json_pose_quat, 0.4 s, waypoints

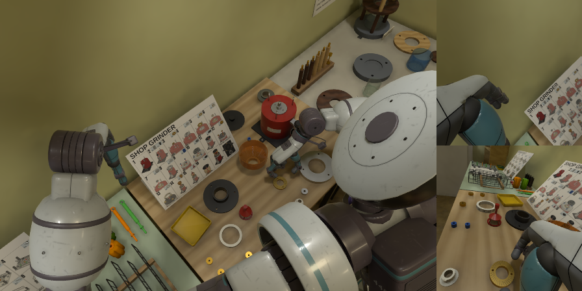R 427 -53 54, -29 7 -96, 25 97 -1, 36, tips 23 19 141, 23 97 142, 9 54 93. L 517 480 509, 0 0 -100, -100 0 0, 119, tips 21 14 152, 30 -130 154, 6 -130 154. Base. Camera -4 361 1208, 51 -18 -85, -45 -89 -9
{"right": {"position": [0.427, -0.053, 0.054], "rotation": [0.149, -0.127, -0.981, -0.015], "gripper": 0.036, "thumb": [0.023, 0.019, 0.141], "index": [0.023, 0.097, 0.142], "middle": [0.009, 0.054, 0.093]}, "left": {"position": [0.517, 0.480, 0.509], "rotation": [0.001, 0.707, -0.707, 0.000], "gripper": 0.119, "thumb": [0.021, 0.014, 0.152], "index": [0.030, -0.130, 0.154], "middle": [0.006, -0.130, 0.154]}, "base": [0.000, 0.000, 0.000]}

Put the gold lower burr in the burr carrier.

{"right": {"position": [0.414, -0.030, 0.008], "rotation": [0.146, -0.127, -0.981, -0.017], "middle": [0.008, 0.055, 0.093]}}
